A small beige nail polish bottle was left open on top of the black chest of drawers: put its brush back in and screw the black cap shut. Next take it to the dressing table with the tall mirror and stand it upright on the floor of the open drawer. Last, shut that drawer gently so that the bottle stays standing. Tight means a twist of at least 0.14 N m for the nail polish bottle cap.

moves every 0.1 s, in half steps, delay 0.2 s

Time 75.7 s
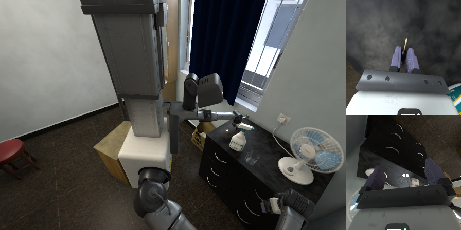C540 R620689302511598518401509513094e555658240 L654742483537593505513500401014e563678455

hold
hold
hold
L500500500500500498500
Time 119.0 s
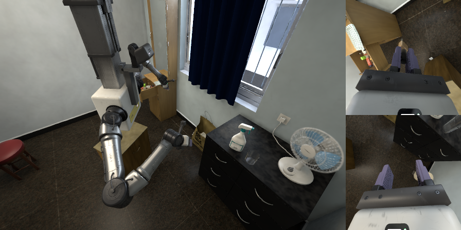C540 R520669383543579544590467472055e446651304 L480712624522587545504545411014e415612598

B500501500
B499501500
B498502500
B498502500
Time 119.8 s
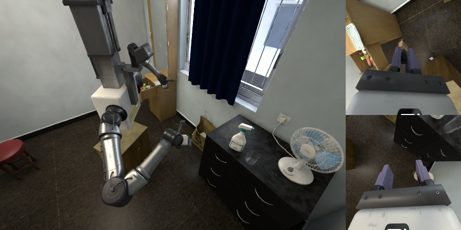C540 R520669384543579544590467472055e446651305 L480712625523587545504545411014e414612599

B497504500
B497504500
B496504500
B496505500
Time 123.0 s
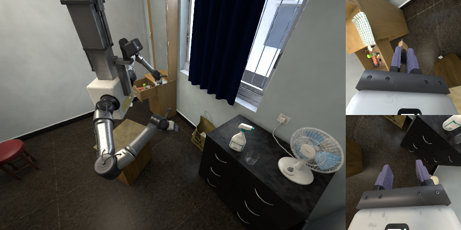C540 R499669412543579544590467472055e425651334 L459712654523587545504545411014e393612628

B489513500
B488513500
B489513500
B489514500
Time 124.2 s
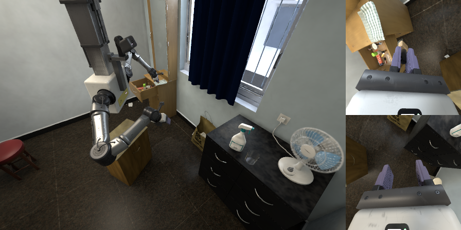C540 R487669430543579544590467472055e413651352 L447712672522587545504545411014e381612646

B488514501
B488515501
B488515500
B488514500
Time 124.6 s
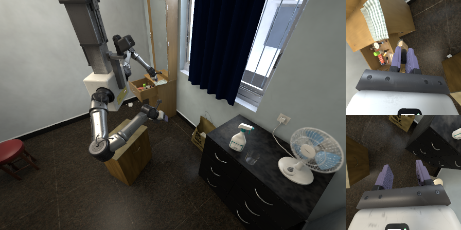C540 R482669437543579544590467472055e408651358 L442712678522587545504545411014e376612652

B488514500
B488514500
B488514500
B488515500
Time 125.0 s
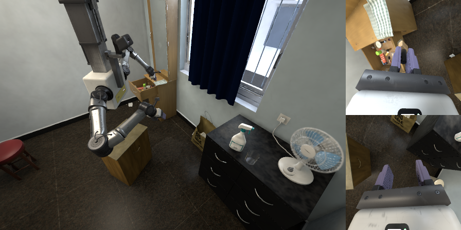C540 R478669443542579544590467472055e404651364 L437712684522587545504545411014e372612658

B488515500
B487514500
B488514500
B489514500
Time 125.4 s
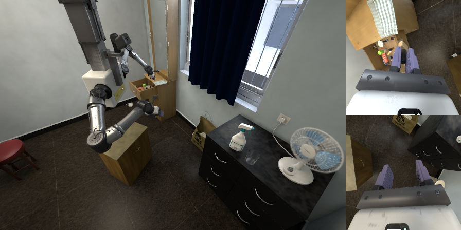C540 R473669450543579544590467472055e399651371 L433712691522587545504545411014e367612665

B488514500
B488514500
B488514500
B488514500
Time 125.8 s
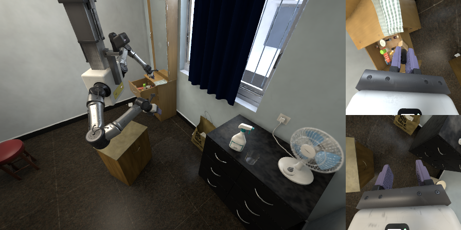C540 R469669456543579544590467472055e395651377 L429712697523587545505545411014e363612671

B488514500
B489514500
B489513501
B489513501
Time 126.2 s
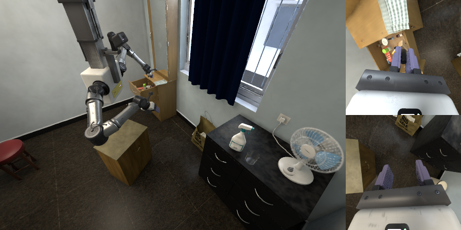C540 R464669462543579544590467472055e390651383 L424712704522587545504545411014e358612677

B489513500
B489513500
B489513500
B489513500
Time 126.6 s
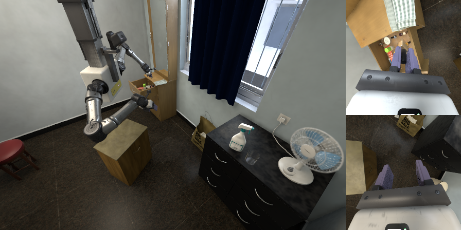C540 R460669469542579544590467472055e385651391 L419712710522587545505545411014e353612685

B489512500
B490512500
B491512500
B490512500
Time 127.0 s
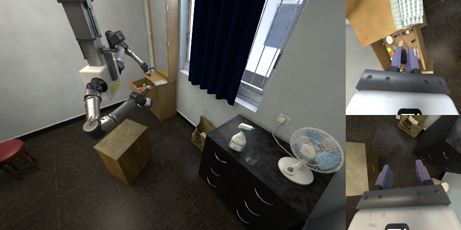C540 R456669474542579544590467472055e382651395 L415712715522587545505545411014e350612689

B490512500
B490512500
B490511500
B491511500
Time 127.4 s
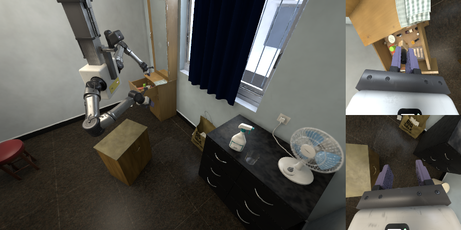C540 R452669480542579544590467472055e378651402 L411712721522587545505545411014e345612695

B492511500
B491510500
B491509500
B492510500
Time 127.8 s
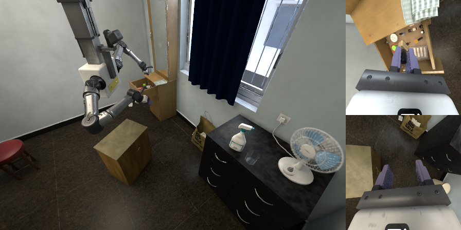C540 R449669484542579544590467472055e375651405 L408712726522587545505545411014e343612699

B492510500
B492509500
B493509500
B493509500
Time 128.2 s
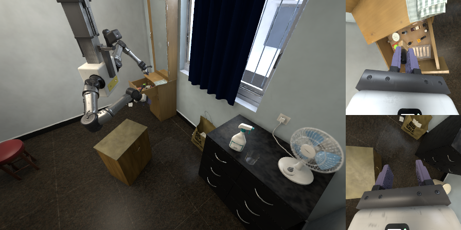C540 R446669489543579544590467472055e372651409 L405712730522587545505545411014e339612703

B493508500
B493508500
B493508500
B494508500
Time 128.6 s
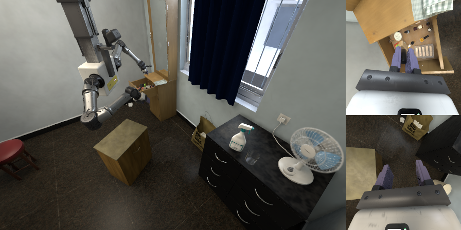C540 R443669492542579544590467472055e369651413 L402712734522587545505545411014e337612707

B494507500
B494506501
B495506500
B495506500
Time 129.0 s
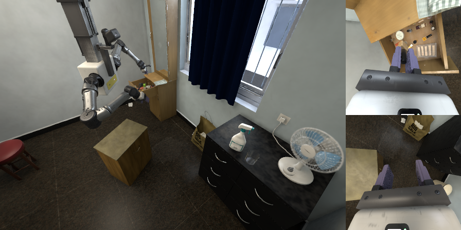C540 R441669496543579544590467472055e367651417 L400712737522587545505545411014e334612711

B495506500
B496506500
B496505500
B496504500
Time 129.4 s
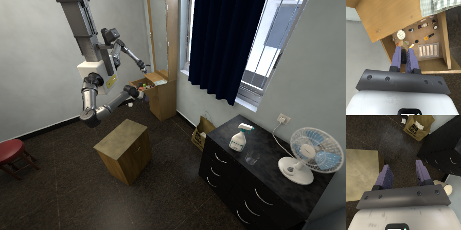C540 R439669499542579544590467472055e365651419 L398712740522587545505545411014e332612713

B496504500
B497504500
B497504500
B497503500
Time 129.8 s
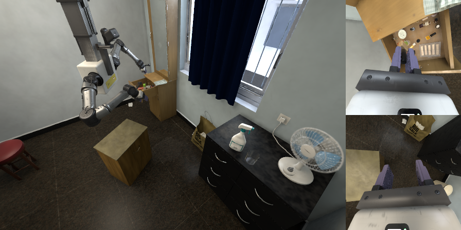C540 R437669500542579544590467472055e364651421 L396712742522587545505545411014e331612715

B498503500
B498502500
B498502500
hold
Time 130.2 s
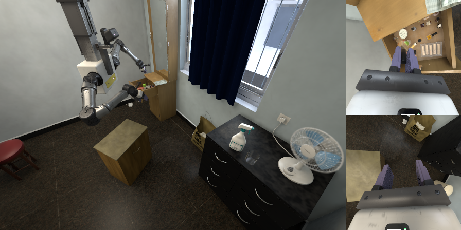C540 R436670502542579544590467472055e363651423 L395712743522587545505545411014e330612717

B499501500
hold
hold
hold
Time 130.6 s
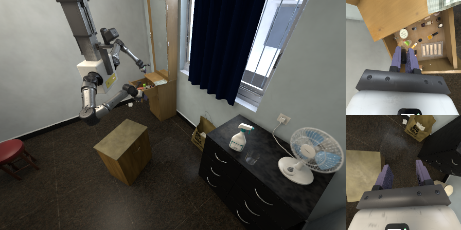C540 R436669503542579544590467472055e362651424 L395712744522587545505545411014e329612718

hold
hold
hold
hold
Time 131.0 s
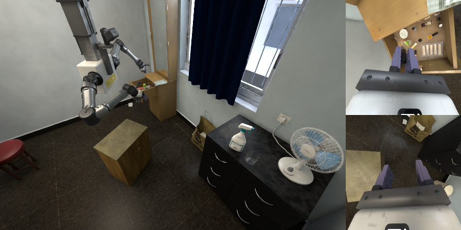C540 R436669503542579544590467472055e362651424 L395712744522587545505545411014e329612718

hold
L492512500495504503500
L482526500490510508500
L467550501482518515500
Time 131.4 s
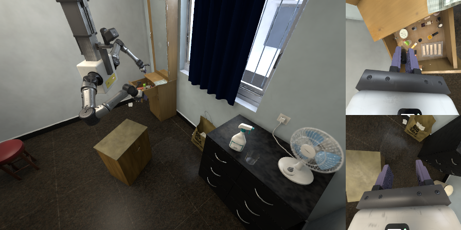C540 R436669503542579544590467472055e362651424 L395712744522587544504545411014e329612718

L455568500475526521500
L449576499473528523500
L451570499475526521500
L453568500475526519500
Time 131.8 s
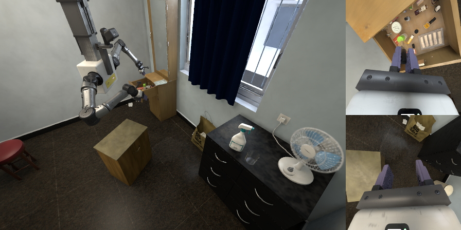C540 R436669503542579544590467472055e362651424 L387724744517594528486531406014e333613718

L451580499475526521500
L451592499475526521500
L464596496480522516500
L478594497488514510500
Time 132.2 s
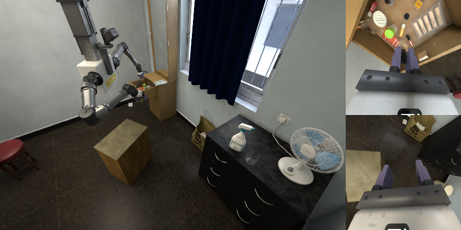C540 R436669503542579544590467472055e362651424 L377740744506599508466510406014e340620720

L490594500
L496592501
L498588500
L498586500
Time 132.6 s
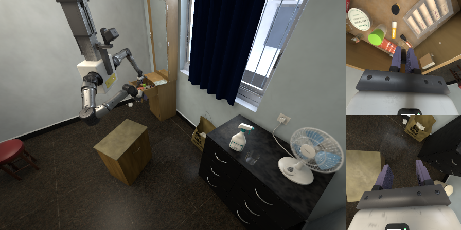C540 R436669503542579544590467472055e362651424 L373760744500600500458500409014e346638720

L500578500
L500566500500500500500
L500550502
L500538502
